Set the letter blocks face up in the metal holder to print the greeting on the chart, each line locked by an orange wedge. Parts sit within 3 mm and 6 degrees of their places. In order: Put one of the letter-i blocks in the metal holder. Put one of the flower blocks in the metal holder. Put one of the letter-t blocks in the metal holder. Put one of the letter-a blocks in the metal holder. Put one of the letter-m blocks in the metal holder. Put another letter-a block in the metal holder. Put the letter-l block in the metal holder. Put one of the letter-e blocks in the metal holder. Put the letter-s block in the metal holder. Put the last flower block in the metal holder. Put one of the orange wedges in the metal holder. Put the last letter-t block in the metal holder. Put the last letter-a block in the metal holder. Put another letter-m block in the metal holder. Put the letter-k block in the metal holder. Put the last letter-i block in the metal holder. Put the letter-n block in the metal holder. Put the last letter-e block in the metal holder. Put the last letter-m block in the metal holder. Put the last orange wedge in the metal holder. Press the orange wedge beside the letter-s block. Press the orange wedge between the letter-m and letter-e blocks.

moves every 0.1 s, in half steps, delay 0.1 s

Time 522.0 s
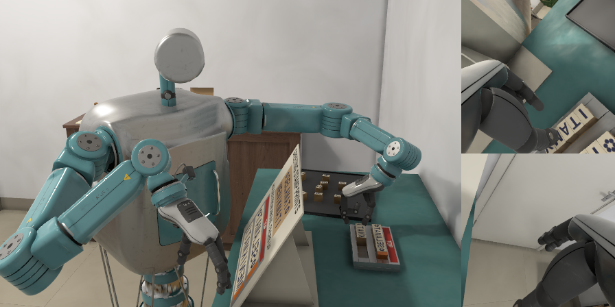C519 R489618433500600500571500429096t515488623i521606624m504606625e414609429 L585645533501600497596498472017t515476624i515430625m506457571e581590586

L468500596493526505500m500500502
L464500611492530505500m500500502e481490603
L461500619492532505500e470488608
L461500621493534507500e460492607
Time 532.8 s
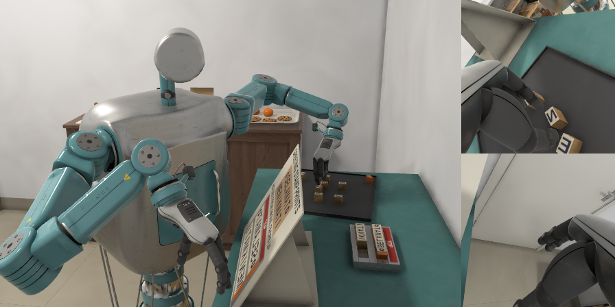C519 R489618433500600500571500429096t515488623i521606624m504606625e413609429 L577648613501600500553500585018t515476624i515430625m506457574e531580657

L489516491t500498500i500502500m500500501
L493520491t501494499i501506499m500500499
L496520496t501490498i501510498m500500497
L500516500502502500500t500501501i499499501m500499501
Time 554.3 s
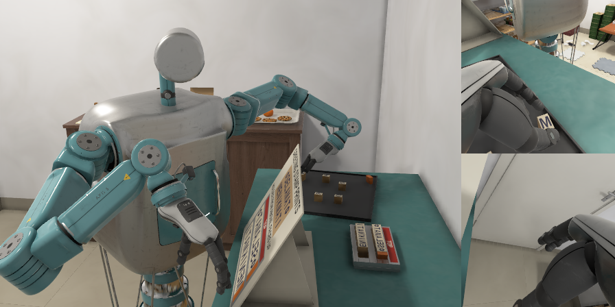C519 R489618433500600500571500429096t515488623i521606624m504606625e413608429 L567652641451581532554500584018t515477624i515430625m507457574e546580650

L500510500t500495500i500505500
L500504500t500495500i500505500
L500502500t499495500i500505500
Lt499495500i500505500
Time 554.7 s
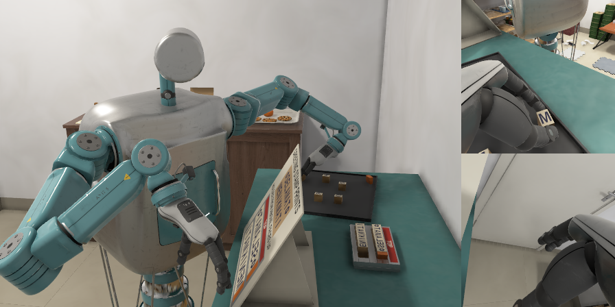C519 R489618433500600500571500429096t515488623i521606624m504606625e413608429 L567654641451581532554500584012t516472625i515434625m507457574e547581649

Lt500499500i500501500
Lt501494498i501506498m500499499
Lt501488496i502512496m500500497
Lt501484495i502515495
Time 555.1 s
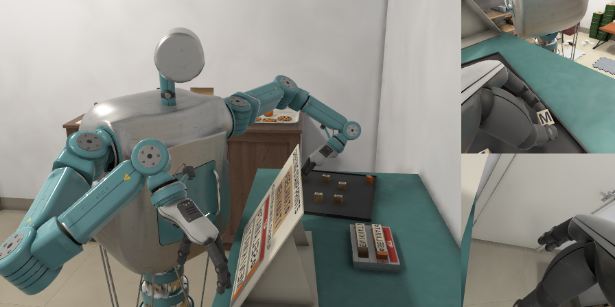C519 R489618433500600500571500429096t515488623i521606624m504606625e413609429 L567654641451581532554500584010t515471625i515436625m507457574e547581649

Lm500500497
Li502515495m500500497
Lm500500497
Lm500500497
L500498500
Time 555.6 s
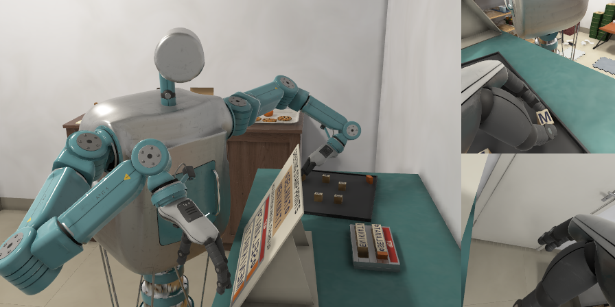C519 R489618433500600500571500429096t515488623i521606624m504606625e413608429 L567654641451581532554500584009t515470624i515437625m507457569e547581649

L500492500m500500497
L500482500
L500466500m500500497
L500454498500498500500
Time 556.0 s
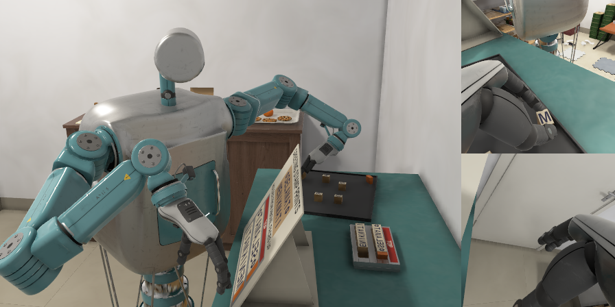C519 R489618433500600500571500429096t515488623i521606624m504606625e413609429 L567651641451581532554500584009t515470624i515437625m507456566e546580650

L501452484502492500500t502485495m500499498
L505458470504488498500
L508470457506482497500
L509482443506476497500m500499499
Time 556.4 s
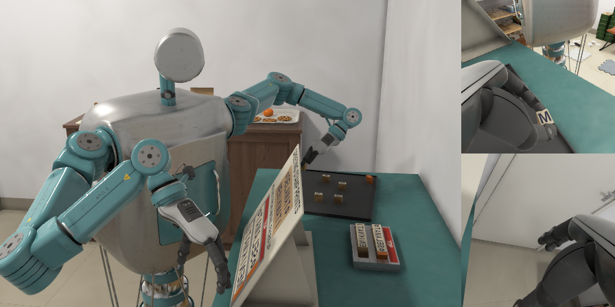C519 R489618433500600500571500429096t515488623i521606624m504606625e413608429 L567641637450581531549497587009t516470624i515437625m507456564e543578651

L511488425508468497500
L514490409510460497500e498506502
L515488393512454497500
L518486383512450497500
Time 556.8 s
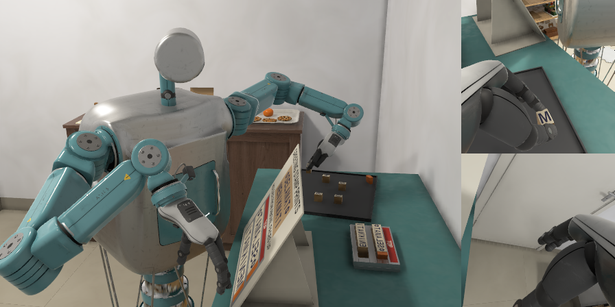C519 R489618433500600500571500429096t515488623i521606624m504606625e414609429 L570639619445580524525489596009t516470624i515437625m507455563e542578652

L519486377514446497500
L519488377514446499500
L519490377510446501500
L519494377506446501500
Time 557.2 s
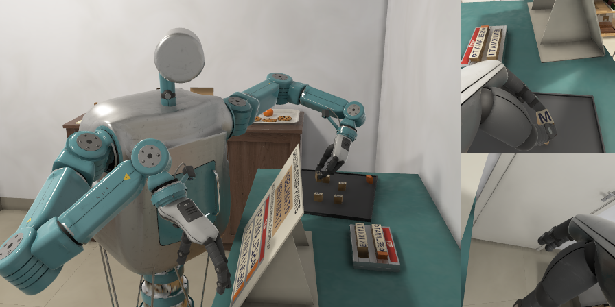C519 R489618433500600500571500429096t515488623i521606624m504606625e414609429 L574636593439579510488478597009t516470624i515437625m507455563e544578651

L517498379502446498500
L517502379498444498500
L517506379494444497500
L517510379492446495500
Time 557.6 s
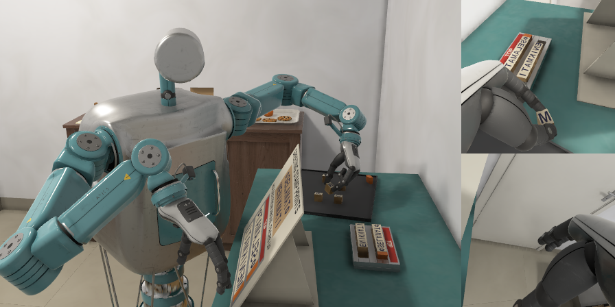C519 R489618433500600500571500429096t515488623i521606624m504606625e414609429 L577635566440579487451476584009t516470624i515437625m507455563e549578647

L514510385493450491500
L513512393491452489500
L511512399489454487500
L509512402491458487500
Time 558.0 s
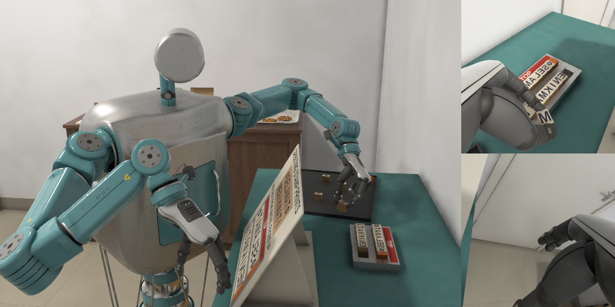C519 R489618433500600500571500429096t515488623i521606624m504606625e414609429 L581638542453581464423483562009t516470624i515437625m507455563e557581642

L508512404491458487500
L509512400493458487500
L511512403493458485500e556554411
L509512418495464488500
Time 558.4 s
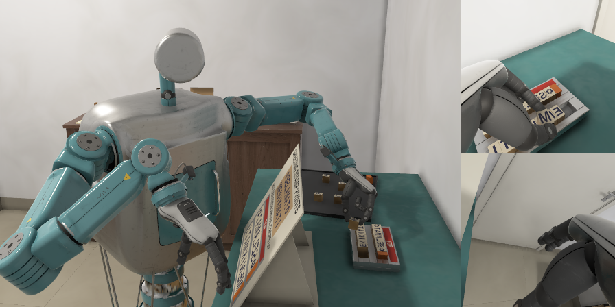C519 R489618433500600500571500429096t515488623i521606624m504606625e414609429 L583640520473581449408493537009t516470624i515437625m507455563e567590630

L507512438497472490500
L505518460499482492500
L502522474499488494500
L501516488
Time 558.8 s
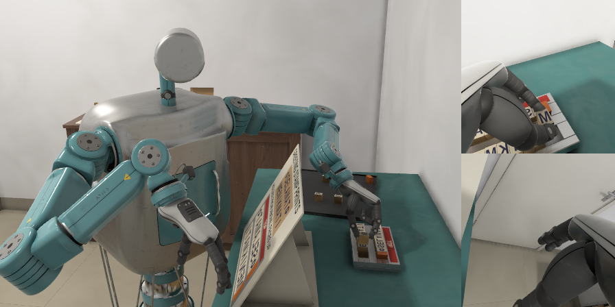C519 R489618433500600500571500429096t515488623i521606624m504606625e414609429 L585643509488581443402499520009t516470624i515437625m507455563e574599614

hold
hold
hold
L500508502
L500514504500502502500
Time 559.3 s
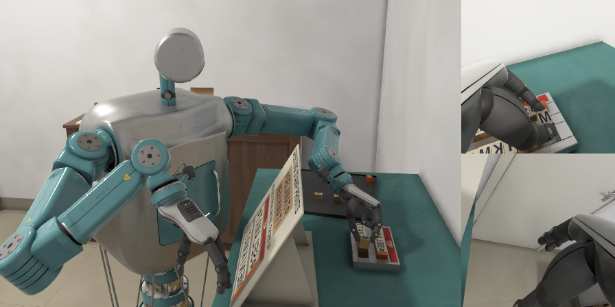C519 R489618433500600500571500429096t515488623i521606624m504606625e414609429 L585645508489581443402500519009t516470624i515437625m507455563e575601612

L500520502
L500522502
L498522500
L500520502
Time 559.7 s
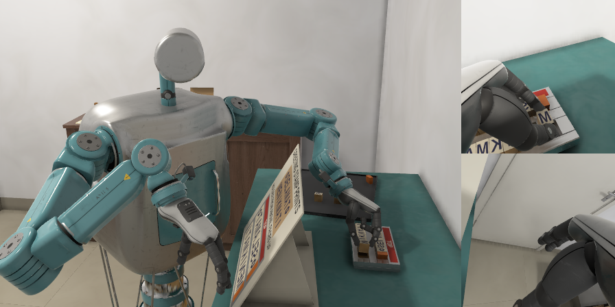C519 R489618433500600500571500429096t515488623i521606624m504606625e414609429 L585649508488581443402499519009t516470624i515437625m507455563e574602613

L500518504
L502514504t501489498i502512497
Lt500496499i500504499
Lt500501500i500499500
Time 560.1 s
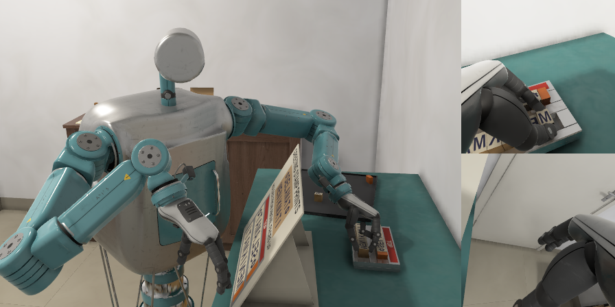C519 R489618433500600500571500429096t515488623i521606624m504606625e414609429 L585652509488581443402499519010t516470624i515437625m507455563e574603613

Li500499500
Lt500502500i500498500
Li500498500
Lt500502500
L498498500t500501500m500500501
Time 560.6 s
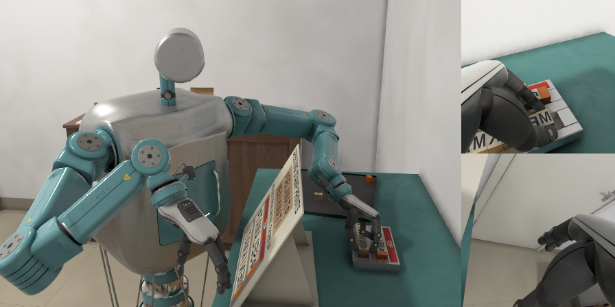C519 R489618433500600500571500429096t515488623i521606624m504606625e414609429 L585653509488581443402499519014t516473624i515434625m507455563e574603613

L498492500t500501500i500499500m500501505
L500482500t500502500i500498500m499502507
L503472506500498500500i500498500m500503505
L505468516502496500500t500502500i500498500m500501504
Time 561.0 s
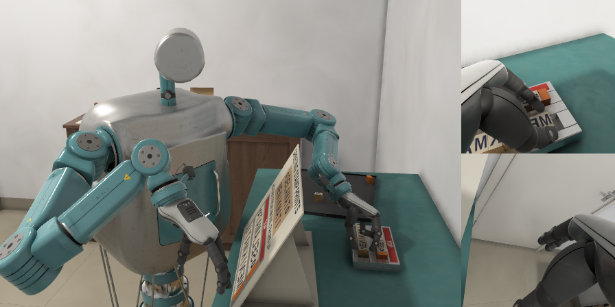C519 R489618433500600500571500429096t515488623i521606624m504606625e414609429 L585651509488581443402499519015t515474624i515432625m507456567e574602613

L509474533504492498500m500501503
L514482547504488498500
L519492562506486499500m499500502
L522498572508484501500m500499502
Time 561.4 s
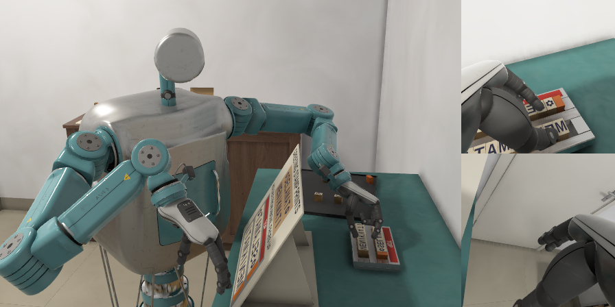C519 R489618433500600500571500429096t515488623i521606624m504606625e414609429 L587645515492582444401500513017t515476624i515430625m507458572e573598618

L528500589510478501500
L535498605510474499500
L536498614512472499500m500499501
L536500616512472501500
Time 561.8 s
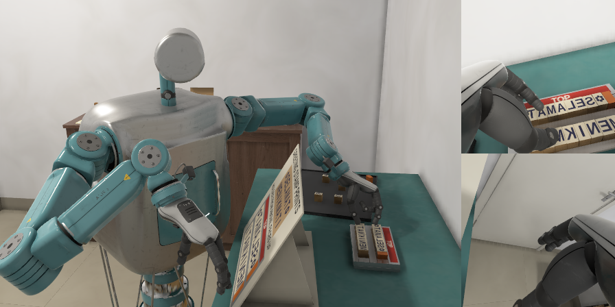C519 R489618433500600500571500429096t515488623i521606624m504606625e413609429 L593645534501586449400500498017t515476624i515430625m507457573e567591630

L534500611512472503500
L535500607514472503500e456464544
L533498599514468503500
L528498589516462505500
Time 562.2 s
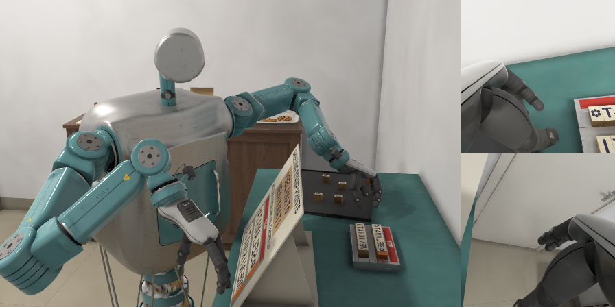C519 R489618433500600500571500429096t515488623i521606624m504606625e413609429 L601645559509590458403499477018t515476624i515430625m507456574e557581642

L525500581517456508500
L526500575519454508500
L526500571519452510500
L524500566517452512500
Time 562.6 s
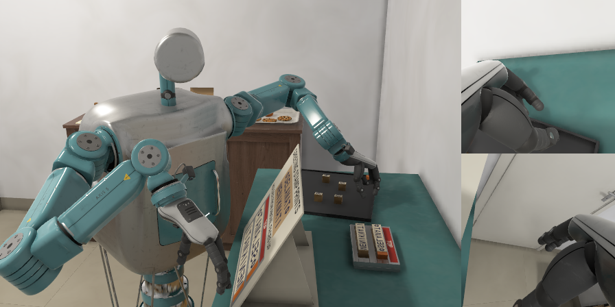C519 R489618433500600500571500429096t515488623i521606624m504606625e413609429 L607645577516595472414499449018t515476624i515430625m507456574e554579644

L526500569517448516500
L528500575519442518500
L531500581516438521500
L533500583514436523500
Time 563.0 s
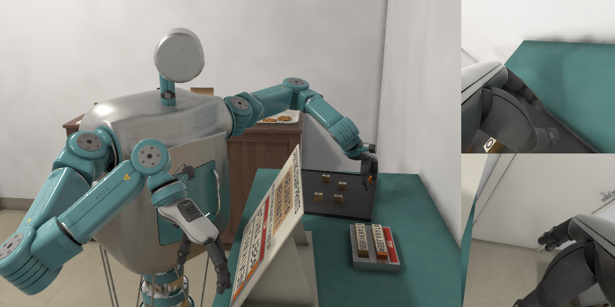C519 R489618433500600500571500429096t515488623i521606624m504606625e414609429 L613645593512599490440499420018t515476624i515430625m507456574e558581640

L533500585512436525500
L533500585510438525500
L533500583506440523500
L529500577502444522500
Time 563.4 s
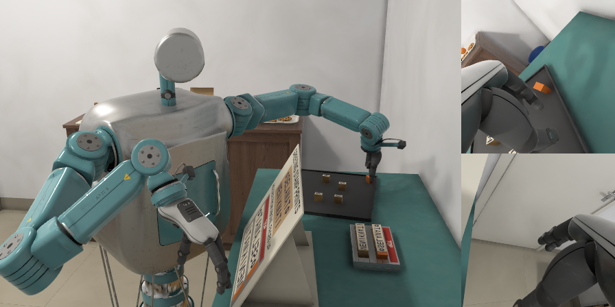C519 R489618433500600500571500429096t515488623i521606624m504606625e414609429 L619645612495600500483499401018t515476624i515430625m507456574e563586635

L523502562500456518500
L518506546501468512500
L513512531501478508500
L508518521499486506500
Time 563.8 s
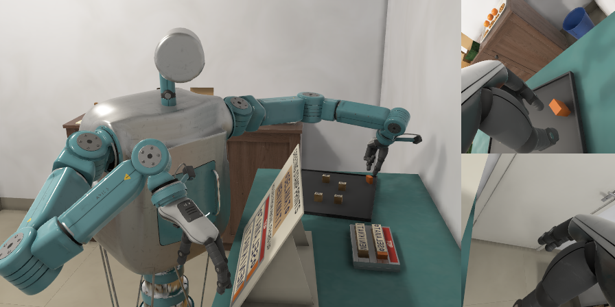C519 R489618433500600500571500429096t515488623i521606624m504606625e413609429 L624645626482598496518500402018t515476624i515430625m507456574e569590627

L505514510500494502500
L502504504
hold
hold
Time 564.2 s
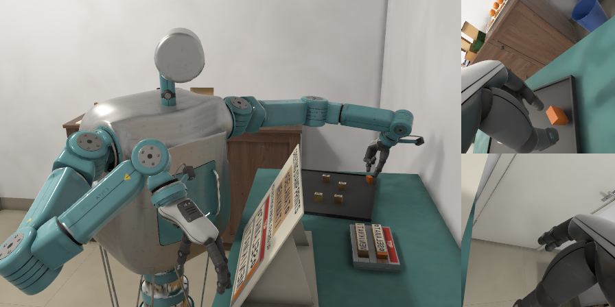C519 R489618433500600500571500429096t515488623i521606624m504606625e414609429 L625648628479598494524500403018t515476624i515430625m507456574e571592624

L497506508502498500500
L495512516502496498500
L495518516500496498500
L497520512500496500500
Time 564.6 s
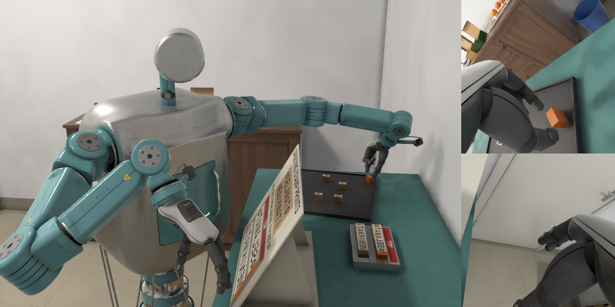C519 R489618433500600500571500429096t515488623i521606624m504606625e414609429 L624649630480598495525501403018t515476624i515430625m507456574e570592625

L499520506
L500518502t500498500i500503500
L500510500t500496500i500505500
L500504500i500505500
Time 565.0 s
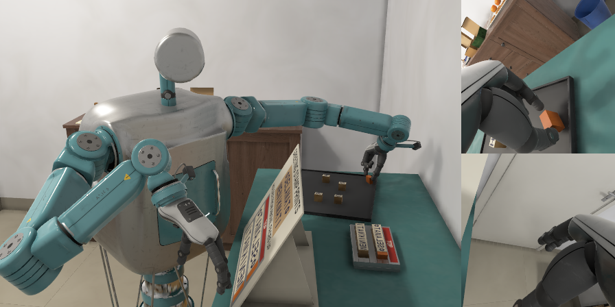C519 R489618433500600500571500429096t515488623i521606624m504606625e414609429 L624653632480598495527501404017t515475624i515430625m507456574e570593625

Lt500496500i500505500
Li500505500
Lt500501500i500501500
Lt500496499i501506498m500500499
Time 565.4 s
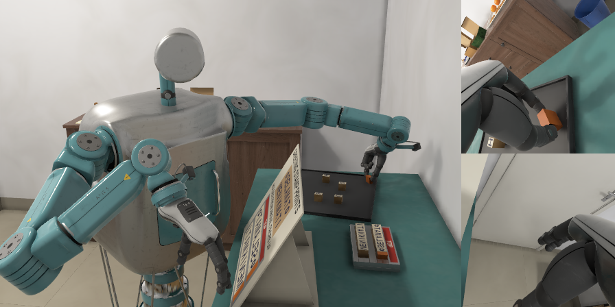C519 R489618433500600500571500429096t515488623i521606624m504606625e414609429 L624654632480598495527501404011t515472624i515435626m507456574e570594624

Lt501489497i502512496m500500497
Lt501484496i502515495
Lm500500497
Lm500500497
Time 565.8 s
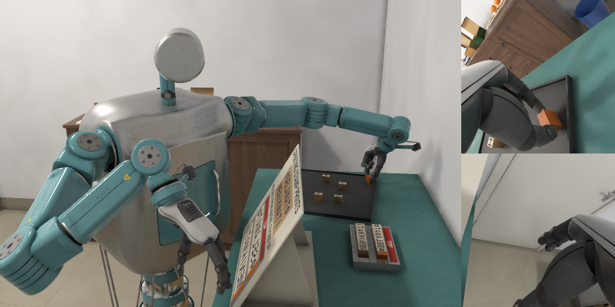C519 R489618433500600500571500429096t515488623i521606624m504606625e414609429 L624654632480598495527501404009t516471624i515437625m507456571e570594624

Lm500500497
Lm500500497
L500498500m500500497
L500492500
L500482500m500500497
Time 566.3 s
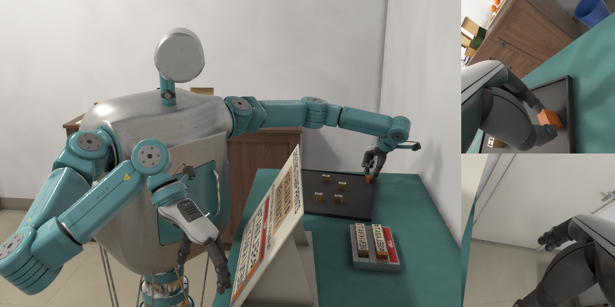C519 R489618433500600500571500429096t515488623i521606624m504606625e414609429 L624653632480598495527501404009t515471624i515437625m507456567e570593624

L500466500
L500452498500502500500m500500497
L497450490500510500500e493472515
L494460481500520500500e490470519
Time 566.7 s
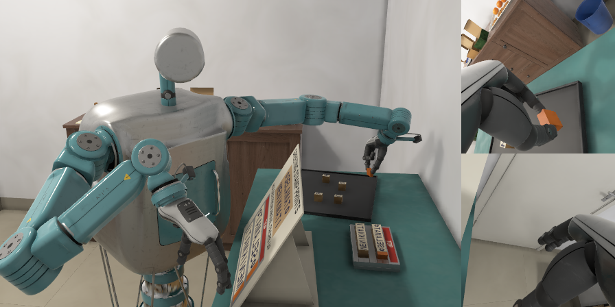C519 R489618433500600500571500429096t515488623i521606624m504606625e414609429 L624645631480598495526501403009t515471624i515437625m507456564e570591626

L492478475500528500500e486480523
L491492469500536502500
L489498461500542502500
L488500457500548500500
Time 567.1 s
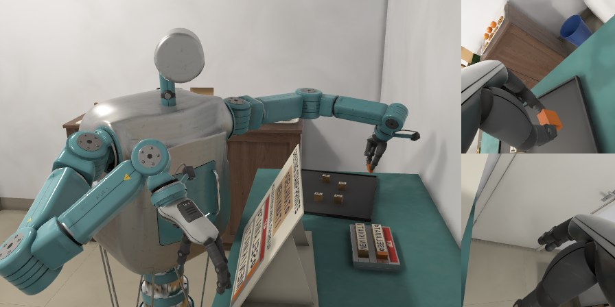C519 R489618433500600500571500429096t515488623i521606624m504606625e414609429 L622641625479598500503501400009t515471624i515437625m507456563e567587630

L486500455500552500500
L484500452500554502500
L483500444498560502500
L481500440498566500500
